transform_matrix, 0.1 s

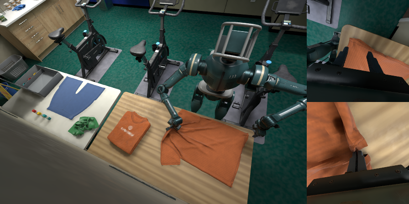R 431 -259 830, -5 -27 -96, -28 -92 27, 3. L 284 354 931, 0 1 -100, 99 11 0, 53. Base. Camera 881 -66 2079, -43 -31 -85, -41 90 -13
right matrix: 0.959 -0.277 -0.051 0.431 -0.281 -0.922 -0.266 -0.259 0.027 0.270 -0.963 0.830; gripper: 0.003
left matrix: -0.109 0.994 -0.004 0.284 0.994 0.109 0.010 0.354 0.010 -0.003 -1.000 0.931; gripper: 0.053
base: 0.000 0.000 0.000

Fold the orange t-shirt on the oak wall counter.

right matrix: 0.969 -0.245 -0.042 0.432 -0.248 -0.938 -0.243 -0.276 0.020 0.245 -0.969 0.829; gripper: 0.000
left matrix: -0.107 0.994 -0.004 0.284 0.994 0.107 0.012 0.354 0.013 -0.003 -1.000 0.932
